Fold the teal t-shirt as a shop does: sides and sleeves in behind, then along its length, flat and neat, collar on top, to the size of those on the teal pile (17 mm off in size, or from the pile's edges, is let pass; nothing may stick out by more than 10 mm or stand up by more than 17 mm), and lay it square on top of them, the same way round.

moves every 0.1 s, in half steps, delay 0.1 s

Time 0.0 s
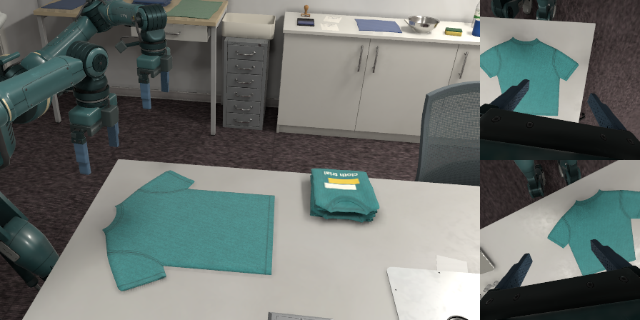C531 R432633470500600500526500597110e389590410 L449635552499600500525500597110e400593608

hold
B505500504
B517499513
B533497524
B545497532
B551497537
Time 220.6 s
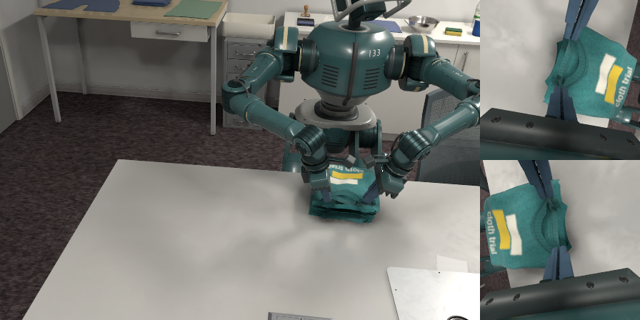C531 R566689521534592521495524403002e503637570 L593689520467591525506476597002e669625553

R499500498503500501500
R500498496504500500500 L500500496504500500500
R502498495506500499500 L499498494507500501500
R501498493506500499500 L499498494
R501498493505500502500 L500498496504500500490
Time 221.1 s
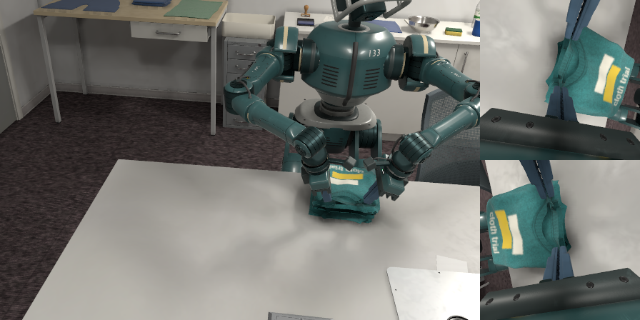C531 R566688520534591525495528404002e506637569 L593688519467590529506472596002e667626552

R500498496504500500500 L502498495504500500500
R501500497504500500500 L501498497504500500500
R499500498 L499500498
hold
hold
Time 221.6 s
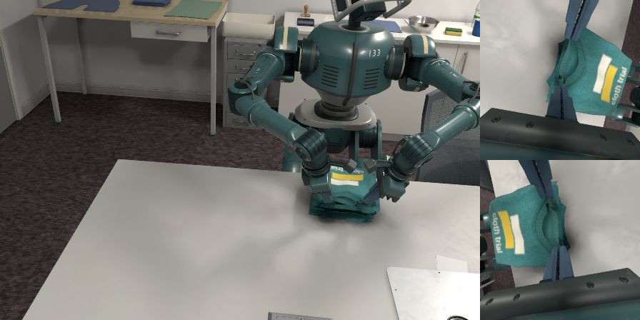C531 R566688519534590528495531405002e508637568 L593688518467589531506469595002e665627552

hold
R500504500 L502502499
R501506497 L501506497
R501510497 L500510496
R499510498 L500512496
R500510500 L501510497
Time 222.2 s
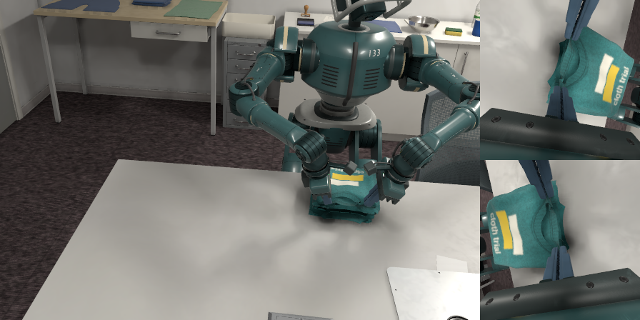C531 R566690519534590527495531405002e508638567 L593690517468589531506469595002e664628552

R501508497500500500507 L499508498500500500510
R500506496497500499500 L500506496497500499507
R499502494496500500507 L501504493497500499513
R501502493496500500500 L500502491496500500500
R502502492496500500508 L498502492496500500514
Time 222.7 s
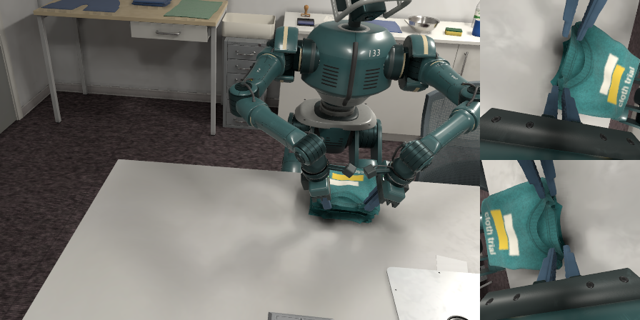C531 R566691517534591525495529404015e509638567 L593691516468590529506471596015e664628552

R500502491496500500500 L500502491496500500500
R498502492496500500507 L500502491496500500508
R500502491496500500500 L500502491496500500500
R501502493496500500500 L499502494496500500500
R500500496 L500500496
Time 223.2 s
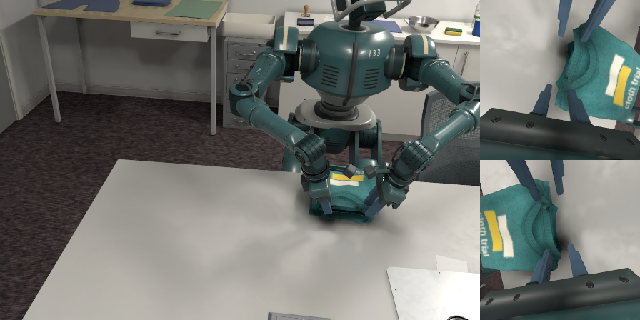C531 R566692515534592522495525403030e509638567 L593692514468591526506475597030e663628552

hold
hold
hold
R500492500497500502500 L500492500497500499500
R500484500494500501503 L500484500494500501503
R501478502493500499500 L501478502493500499500
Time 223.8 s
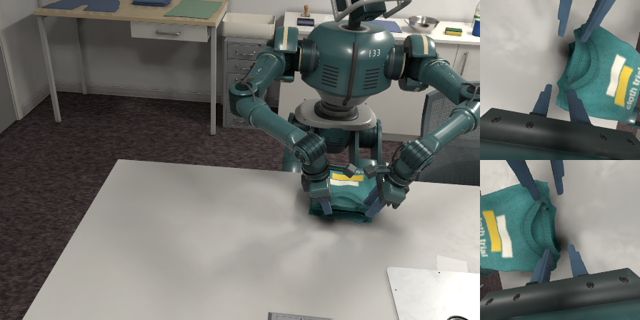C531 R566690515533592520494523403030e508637568 L593691513468592524506477597031e665627552

R500474504493500499500 L502474503493500499500e514472504
R499472507491500500500 L501472506491500500500
R500472512489500501503 L501472511488500500500
R500472516489500501500 L503474514488500500500
R500474521489500501500 L504474519490500499504
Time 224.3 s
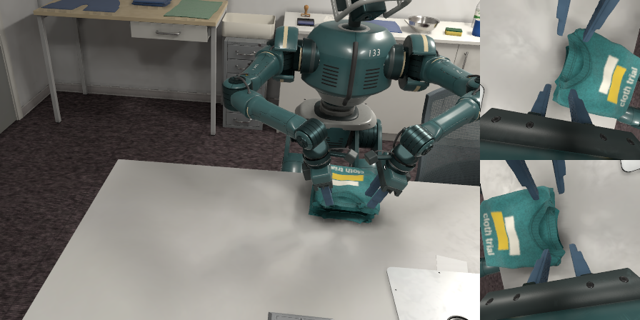C531 R566683517533594511494514401036e501633570 L593684515468593515506486599033e670620553

R502476524489500501500 L504474523490500499500
R501476527489500501503 L504476528488500500500
R501480531491500500500 L506480531488500500500
R501484534491500500500 L509484532490500499503
R501486534491500500500 L507488533490500499500
